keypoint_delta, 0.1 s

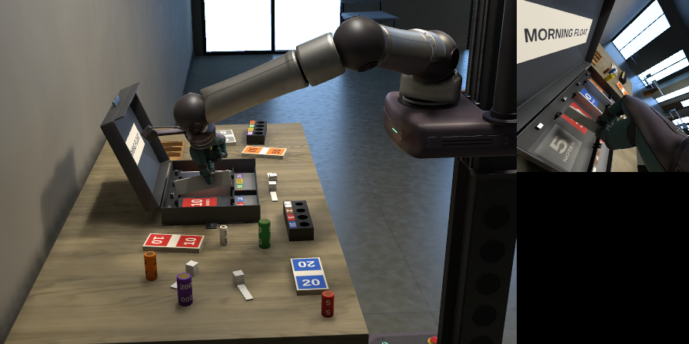R -122 588 1444, 17 98 11, -6 -10 99, 0, tips 15 42 124, 24 53 126, 6 53 125, -10 42 56, -22 42 51. Base. Camera 671, -1 37 93, 100 1 0

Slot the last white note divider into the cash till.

R500504500499501499499501499t507543472i493476487m498480487r500500501l500500500 B500500500
